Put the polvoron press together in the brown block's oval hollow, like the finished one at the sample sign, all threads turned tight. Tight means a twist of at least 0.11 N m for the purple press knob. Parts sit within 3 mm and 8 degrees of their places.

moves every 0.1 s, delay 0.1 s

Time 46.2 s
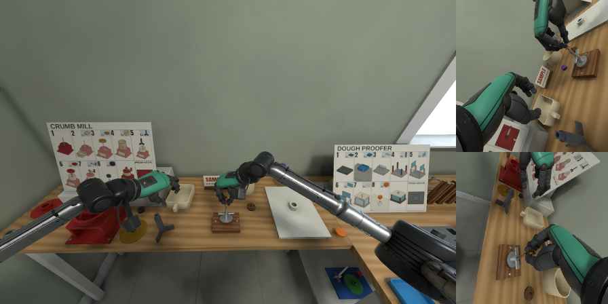C533 R501616347500600503411499546005t515536624i524553625m507558625r490541561l478540555e590582286 L450610345501592539432529433035t515478624i524428625m506428626r490460566l478461559e383575243

R500508500
R500514499
R500517500
R500517500
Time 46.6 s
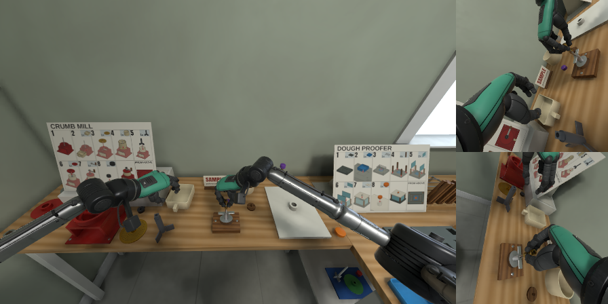C533 R501621347500600503411499546004t515536624i524553625m506558625r490541561l478540555e589583285 L450610345501592539432529433035t515478624i524428625m506428626r490460566l478461559e383575243

R500516500
R500514499
R500511499t501503500i500499500
R500506500t500501500m500499500
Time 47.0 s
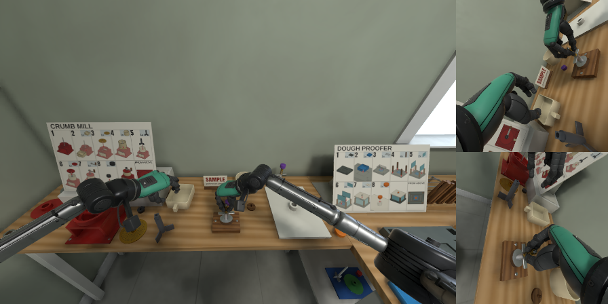C533 R501627347500600503411499546004t515536624i524553625m506558625r490541561l478540555e589586284 L450610345501592539432529433035t515478624i524428625m506428626r490460566l478461559e383575243

R500504500t500499500i500501500m500501500
Rm500502500
R501502500t500498500i500503500m500503500
Rt500498500i500503500m500503500
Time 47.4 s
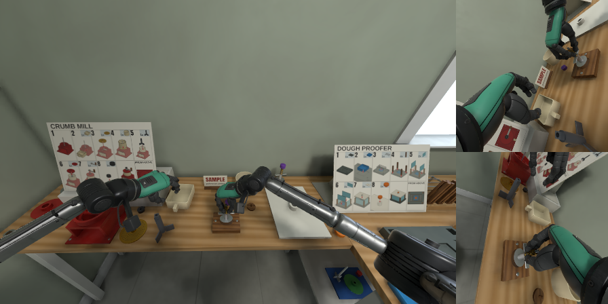C533 R501628346500600503411499546007t515534624i524554625m506559625r490541561l478540555e589586283 L450610345501592539432529433035t515478624i524428625m506428626r490460566l478461559e383575243

Rt500494500i500508500m500506500r500500501l500500501
Rt500491500i500513500m500509501r500500502l500500502
Rt500493500i500512500m500507501l501499503
Rr500500502
